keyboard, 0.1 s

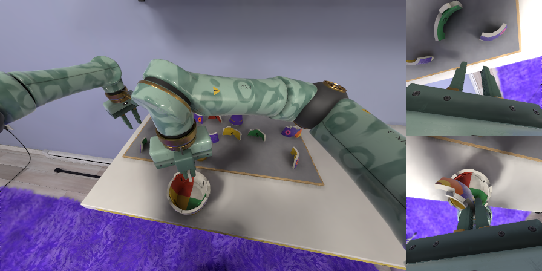R -35 307 187, 8 100 2, 97 -8 24, 7. L -283 371 453, 5 100 6, -65 8 -76, 30. Base. Camera 459, 0 70 72, 100 0 0

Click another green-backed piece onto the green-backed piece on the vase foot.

R> x7 B -1 1 -2.4
